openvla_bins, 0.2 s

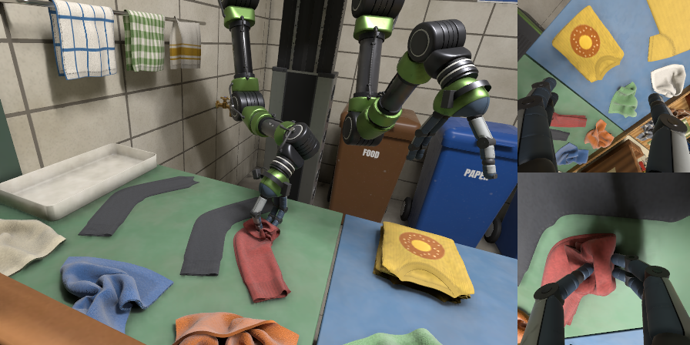R 19 135 773, -19 93 33, 70 -11 71, 25, tips 0 -23 145, 12 19 147, -12 19 146. L 370 -23 568, -1 96 28, 40 26 -88, 126, tips 0 75 145, 12 -74 147, -12 -74 147. Base. Camera 1273, 8 -90 -43

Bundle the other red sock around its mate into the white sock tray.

127 128 128 128 128 128 33 128 130 128 128 126 128 128 126 128 128 128 128 128 128 128 255 128 128 128 128 128 128 128 128 128 128 128 128
